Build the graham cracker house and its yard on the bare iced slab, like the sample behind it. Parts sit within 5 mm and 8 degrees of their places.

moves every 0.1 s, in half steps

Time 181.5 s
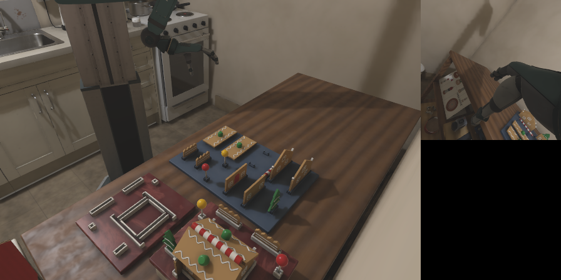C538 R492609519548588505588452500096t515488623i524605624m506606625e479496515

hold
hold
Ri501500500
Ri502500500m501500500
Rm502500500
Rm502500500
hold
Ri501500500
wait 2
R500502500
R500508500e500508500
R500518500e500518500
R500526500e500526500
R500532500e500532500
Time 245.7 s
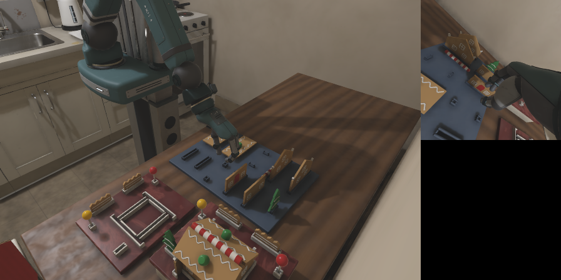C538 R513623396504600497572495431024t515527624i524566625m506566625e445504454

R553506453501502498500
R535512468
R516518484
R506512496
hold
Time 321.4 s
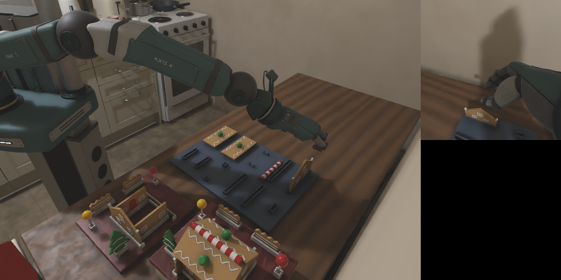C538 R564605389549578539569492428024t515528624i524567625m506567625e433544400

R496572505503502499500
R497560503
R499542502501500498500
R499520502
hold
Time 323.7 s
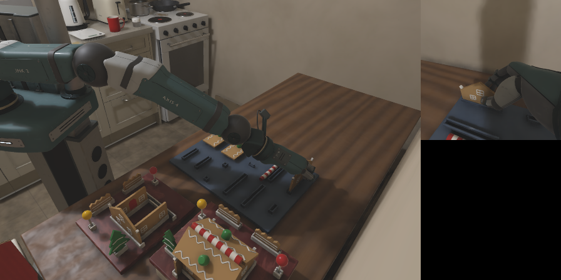C538 R564631390550577539569492428022t515528624i524566625m506566625e436560400

Rm500496500
Rt500504500i500497500m500496500
Rt500503500m500496500
Rt500503500i500497500m500496500
Rt500504500i500497500m500495500
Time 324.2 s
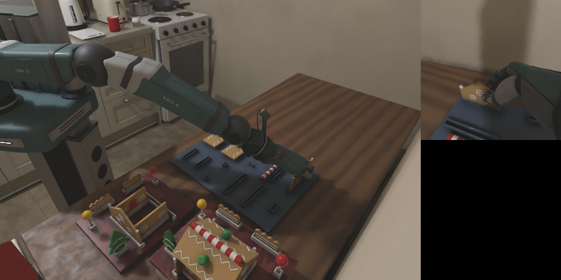C538 R564631389550577539569492428011t515534624i524562625m506560625e436560400

Ri500497500m500496500
Rt500504500i500497500m500495500
Rt500504500i500497500m500495500
Rt500499500i500497501m500501500
Ri500496501m500501500
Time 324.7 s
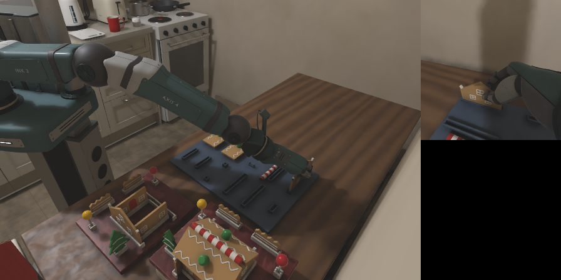C538 R564630389550577539569492428004t515538625i524558625m507555626e436560400

Ri500495500m500501499
Rt500501500i500495500m500499500
Rt501506499i499498499m500497499
Rt501512497i498497498m500495498
Rt501514495i498496497m499494497
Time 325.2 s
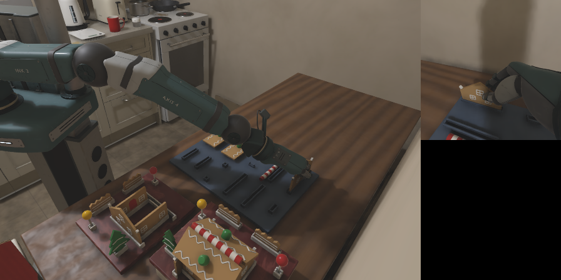C538 R564631389550577539569492428002t515538625i524555626m507555625e436560400

Rt501512496
Rt501512496i499493498m499494497
hold
hold
R500482500
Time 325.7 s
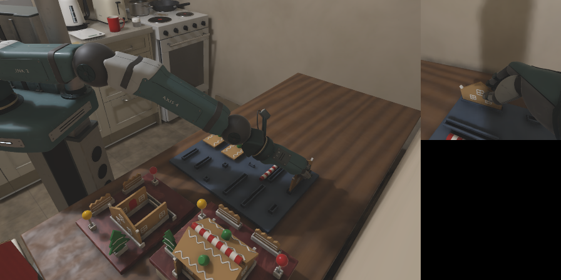C538 R564631390550577539569492428001t515539624i524554626m506555625e436560400

R498464499
R487450500
R474446501
R445454506
R416466511
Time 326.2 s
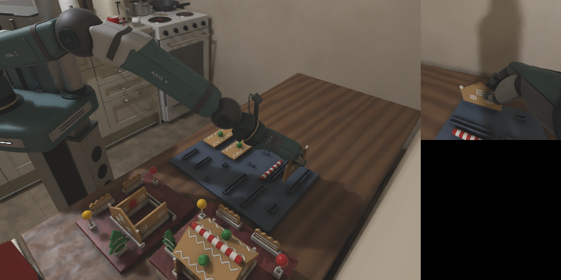C538 R555618390550577539569492428001t515539624i524554626m506555625e432542400

R400474512
R400478513
R400482513499500502500
R400482513
R400482513
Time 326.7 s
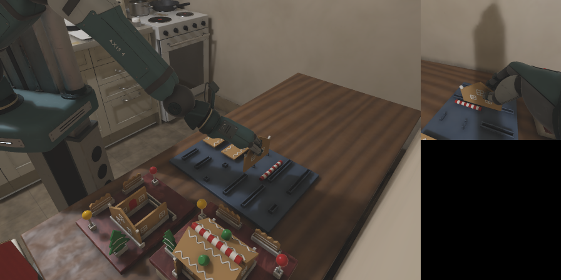C538 R528612393551577538568491427001t515539624i524554626m506555625e419516401

R400482513
R402482514502502501500
R402480514
R400480513
R400482513499500502500
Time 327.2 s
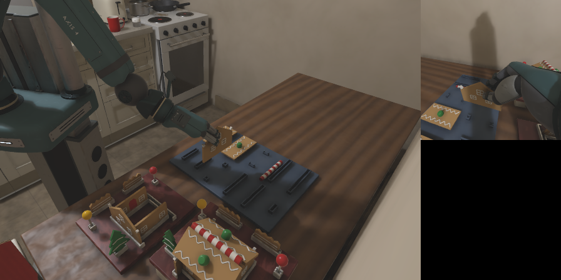C538 R503607396551577538567491427001t515539624i524554626m506555625e403500403

R404484513
R411484511
R431486510
R453492507502500501500
R477496505
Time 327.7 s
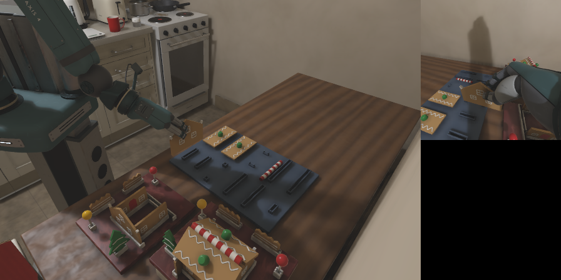C538 R481603398551577538567492426001t515539624i524554626m506555625e390492405

hold
hold
hold
R500500500500500500500 B500500499
B498500492
B493500480
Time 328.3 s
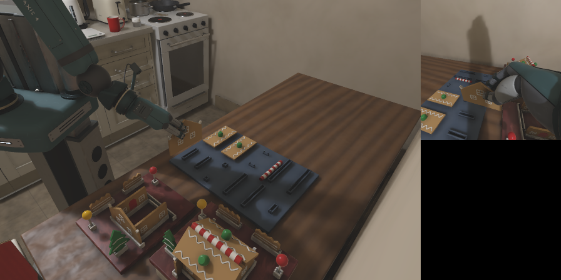C538 R481603397551577537566492426001t515539624i524554626m506555625e389491406

R500500500 B488500465
R500500500 B484501453
B481501442
R499500497 B479501435
B477501431
